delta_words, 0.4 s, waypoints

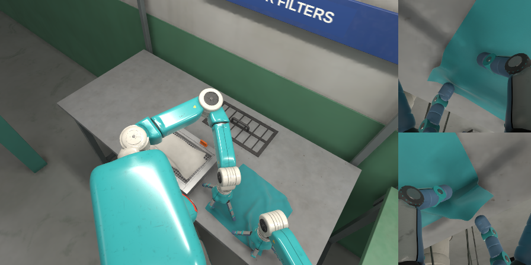R 218 1002 216, -9 99 -11, -48 -14 -87, 41, tips 0 -27 123, 95 0 109, 0 27 123, -93 0 111. L 83 1006 388, -12 99 -7, 76 14 63, 40, tips 0 27 123, 94 0 110, 0 -27 123, -94 0 111. Base. Camera 1030, 0 80 60, 100 0 0

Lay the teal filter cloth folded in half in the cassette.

R right 4 up 36 away 1 open 1t500500500i500500500m500501500r497500498 L right 3 up 36 away 4 open 1t500500500i502500499m500500500r498500498 B500500499
